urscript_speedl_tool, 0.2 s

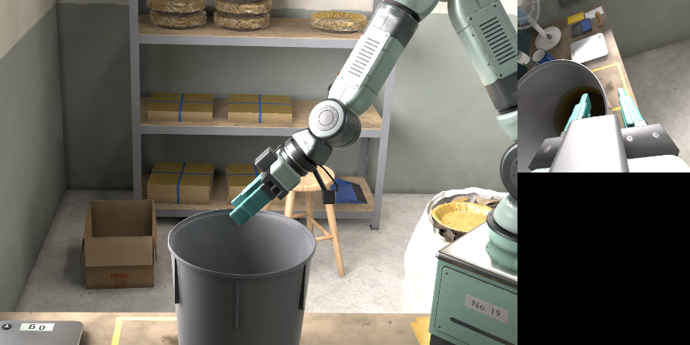R -10 595 1295, -70 72 -4, 2 8 100, 52. Camera 865, 1 38 93, 100 -4 0

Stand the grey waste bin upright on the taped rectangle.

speedl(in_tool([-0.041, 0.001, -0.048, -0.42, 0.34, 0.38]), a=5)
rq_move(115)
